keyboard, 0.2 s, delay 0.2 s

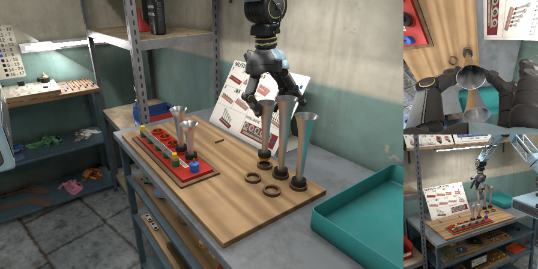R 182 302 829, 7 100 3, 92 -8 38, 33, tips 0 -30 175, 30 110 169, 0 26 177, -30 107 171. Base. Camera 523, -2 42 91, 100 4 0

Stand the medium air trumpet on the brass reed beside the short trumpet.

> a35 r19 w21 q6 x14 index 0 -4 2
